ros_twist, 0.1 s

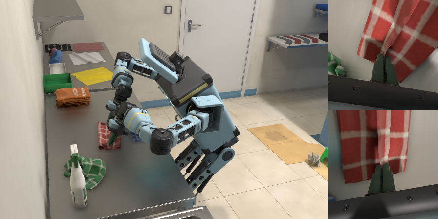R 511 -81 926, 47 3 -88, 88 8 47, 3. L 539 147 927, 47 4 -88, -88 -7 -47, 2. Base. Camera 737 1601 1887, -28 -84 -46, -95 30 3

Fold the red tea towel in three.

right_twist: {linear: {x: -0.007, y: 0.000, z: -0.006}, angular: {x: 0.00, y: 0.00, z: 0.00}}
right_gripper: {position: 0.000}
left_twist: {linear: {x: -0.002, y: 0.000, z: -0.007}, angular: {x: 0.00, y: 0.00, z: 0.00}}
left_gripper: {position: 0.000}
cmd_vel: {linear: {x: 0.000, y: 0.000}, angular: {z: 0.00}}
